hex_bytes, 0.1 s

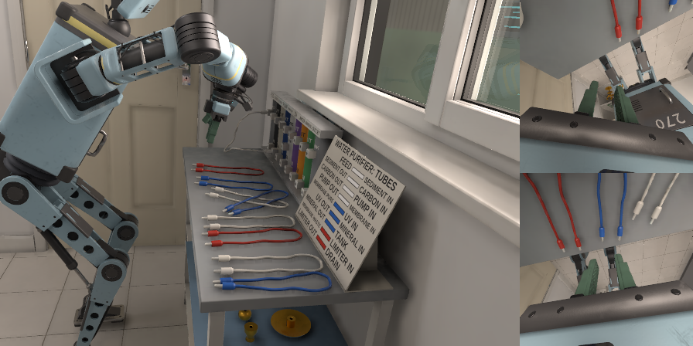R -128 374 1302, -24 97 -5, 20 0 -98, 28. L -156 366 1493, -58 81 -9, -37 -36 -86, 28. Base. Camera 524, 3 35 94, 100 -8 0

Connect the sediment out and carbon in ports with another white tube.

800800800800800800BEA800800800800800800BEB800799800
